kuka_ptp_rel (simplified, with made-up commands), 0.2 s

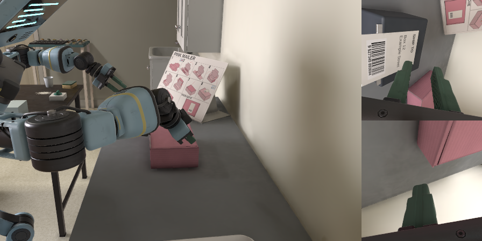R joints 134 52 -99 95 78 -46 53, 690 -247 133, 64 29 -71, -7 94 32, 0. L joints 137 79 -101 112 84 -36 -81, 598 349 144, 71 -38 -59, 51 -30 81, 28. Torso joints 281. Base. Camera 322 -1088 538, 35 87 -35, 93 -36 2

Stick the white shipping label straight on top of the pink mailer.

R: PTP_REL {A1 -0.04, A2 -0.17, A3 -0.02, A4 -0.20, A5 0.03, A6 0.00, A7 -0.04}
L: PTP_REL {A1 -0.08, A2 -0.08, A3 -0.04, A4 -0.22, A5 0.19, A6 0.10, A7 -0.22}
SET_base({forward -24.4, left -21.3, turn_left 3.39})
